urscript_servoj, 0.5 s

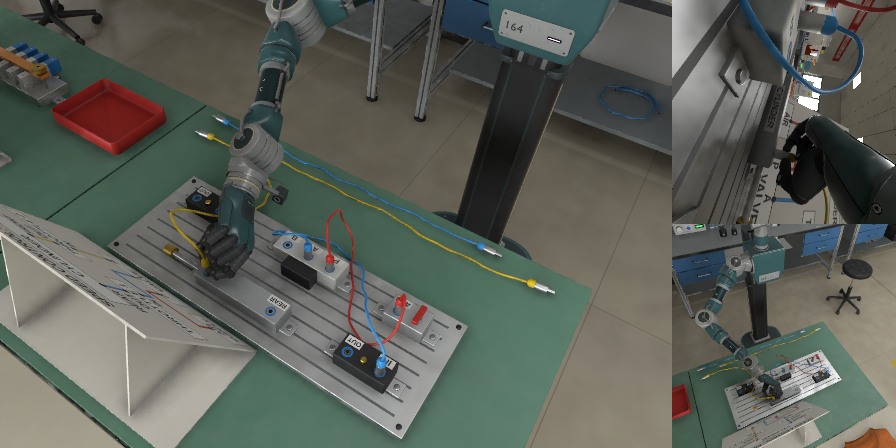R joints 55 47 -71 76 12 -11 -8, 746 -244 56, 82 -32 -48, 41 90 10, 0, tips 15 37 105, 18 60 109, 7 45 63, -10 43 56, -22 42 51. Torso joints 668. Base. Camera 1082 217 782, -56 -35 -75, -56 83 3
servoj([0.9588, 0.8282, -1.2428, 1.3269, 0.2138, -0.1862, -0.1325])
rq_move(255)
set_thumb([0.015, 0.037, 0.105])
set_index([0.018, 0.060, 0.109])
set_middle([0.007, 0.045, 0.063])
set_ring([-0.010, 0.043, 0.056])
set_little([-0.022, 0.042, 0.051])
set_torso([0.668])
set_base([0.000, 0.000, 0.0000])

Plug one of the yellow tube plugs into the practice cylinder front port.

servoj([0.9846, 0.8410, -1.2738, 1.3463, 0.2290, -0.2093, -0.1400])
set_thumb([0.020, 0.058, 0.092])
set_index([0.023, 0.038, 0.093])
set_little([-0.021, 0.042, 0.051])
set_base([0.000, 0.000, -0.0001])
